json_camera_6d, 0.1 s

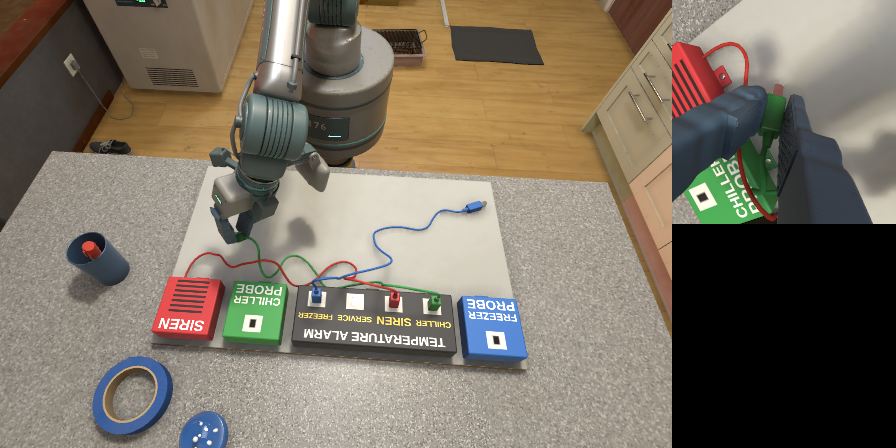R -171 11 669, -37 54 76, 72 -35 60, 15. Base. Camera 1574, 1 -53 -85
{"arm": {"position": [-0.171, 0.011, 0.669], "rotation": [-0.585, -0.766, 0.267, 0.724, -0.346, 0.597], "gripper": 0.015}, "base": [0.000, 0.000, 0.000]}

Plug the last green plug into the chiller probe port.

{"arm": {"position": [-0.158, 0.038, 0.650], "rotation": [-0.488, -0.735, 0.471, 0.833, -0.232, 0.502], "gripper": 0.000}, "base": [0.000, 0.000, 0.000]}
